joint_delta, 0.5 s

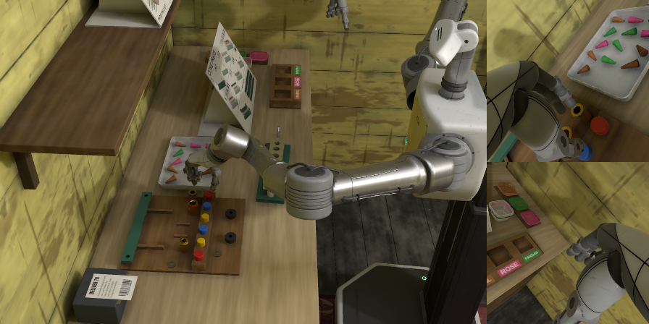R joints 72 134 -58 111 -93 86 -115, 347 -609 332, 0 0 -100, 42 -91 0, 104, tips 9 -10 133, 25 112 135, 7 113 135, -11 113 131. L joints 88 54 -92 103 63 -47 58, 724 106 111, 0 0 -100, -90 43 0, 45, tips 14 -20 134, 26 -81 136, 6 -81 135, -11 -43 71. Torso joints 639. Base. Camera 447 1370 1189, 10 -78 -61, -99 -12 0

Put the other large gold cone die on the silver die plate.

R500501499500500500499500 L477495495419569569348501t500500500i500500500m500500500r500500500 B500500500
